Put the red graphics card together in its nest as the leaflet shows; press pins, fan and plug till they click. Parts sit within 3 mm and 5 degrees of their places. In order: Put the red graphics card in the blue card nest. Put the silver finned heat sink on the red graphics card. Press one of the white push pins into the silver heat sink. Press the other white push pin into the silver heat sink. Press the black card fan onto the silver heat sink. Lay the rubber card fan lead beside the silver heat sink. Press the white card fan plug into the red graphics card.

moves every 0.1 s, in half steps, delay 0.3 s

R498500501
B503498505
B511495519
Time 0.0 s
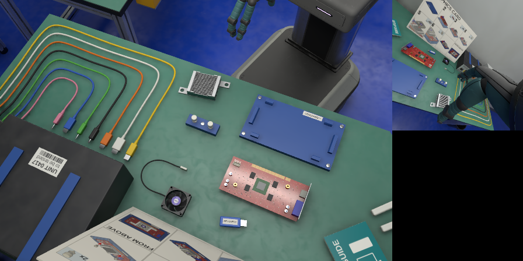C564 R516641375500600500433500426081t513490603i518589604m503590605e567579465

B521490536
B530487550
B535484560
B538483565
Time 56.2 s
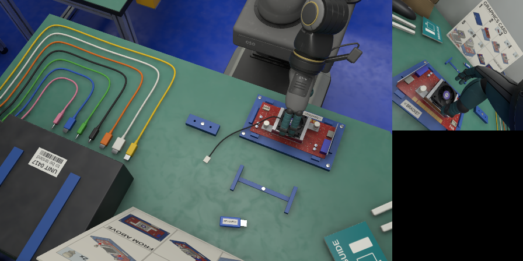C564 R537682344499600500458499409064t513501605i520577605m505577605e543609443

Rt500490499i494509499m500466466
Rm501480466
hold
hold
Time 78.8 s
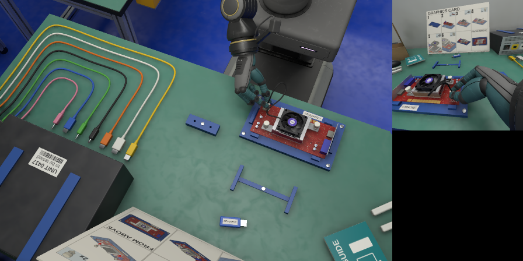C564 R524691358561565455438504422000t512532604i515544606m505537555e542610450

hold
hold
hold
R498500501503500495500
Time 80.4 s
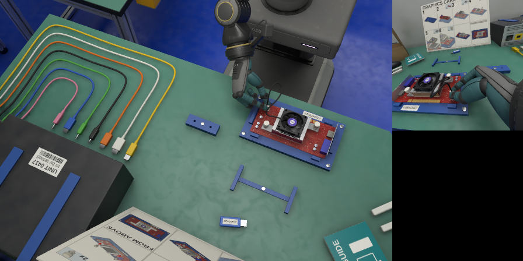C564 R524693357567561458439514422000t512532604i515543606m505537555e539610447

R499502498500498500500t502519493i502480491
R499502498500496500500t504528486i506471483
R499506498t504529485i506471482m500501499
R500508500i506471482m500501498
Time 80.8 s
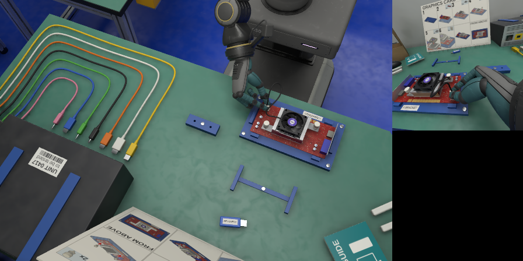C564 R524693357567561458439514422000t512532604i514543605m505537555e539610447

R500510500
R502514499
R501516498502498499500
R503516497
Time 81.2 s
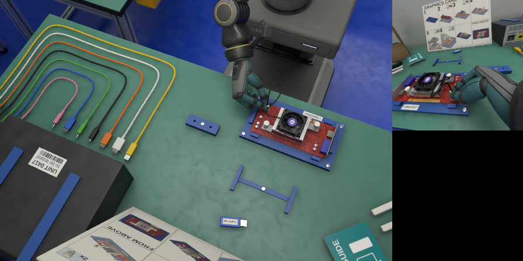C564 R524693357568561458440513421000t512532604i514542605m505538554e538611446

R503516497
hold
hold
hold
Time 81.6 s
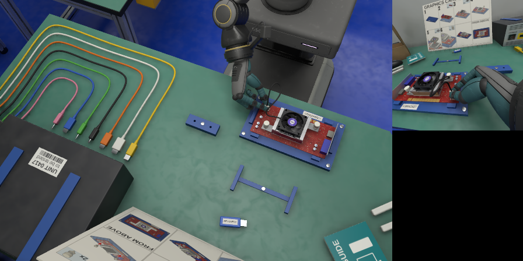C564 R524694357568560459441514421000t513532604i515542605m505538553e538611445

R502506499t503526487i505475485
R500502500500500500500t501513495i501490495m500499504
R498500501t500497499i499507499m500498506
Rt500491500i498516501m500500506
Rt500490500i498514500m500501504
Rt500491500i499510500m500501503
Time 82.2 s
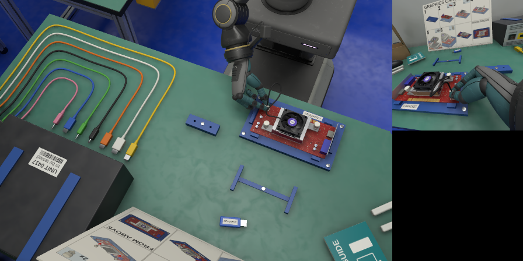C564 R524694357569560459441514421000t512532604i514543605m505537555e538611446

Rt500497501i500502500
R498496501
R489490505t500501500m500499501
R478480511t500498500i500503500
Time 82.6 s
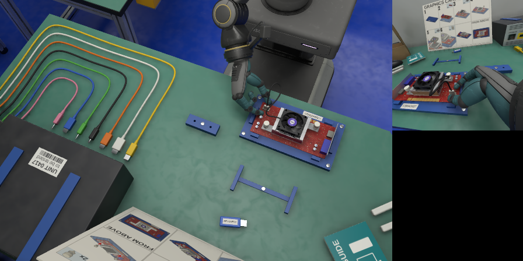C564 R524694357568560459441514421012t512522604i513556605m505537561e538611446

R469470516t500492500i500508500
R468458518t500488500i500511500
R466440519i500509500
R468424518
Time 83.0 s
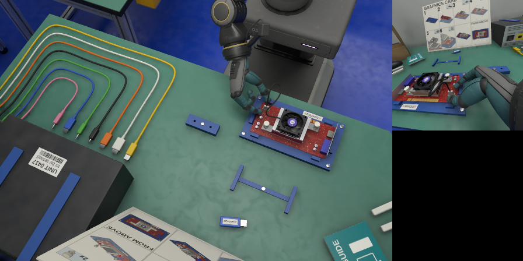C564 R521692358568560459440514421013t512522605i513558605m505537562e539610447

R471420515
R475424514
R480442510
R486458508
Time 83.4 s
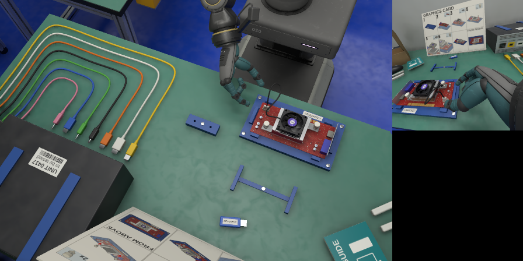C564 R516681362568560459441513421028t512511605i513568605m505537562e542609453

R493478504
hold
hold
hold
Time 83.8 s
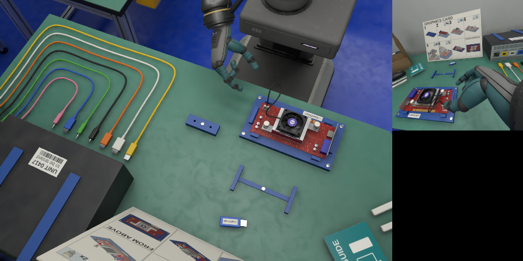C564 R513671364568560459440514421029t512511605i513568605m505537562e545609456

hold
hold
hold
hold
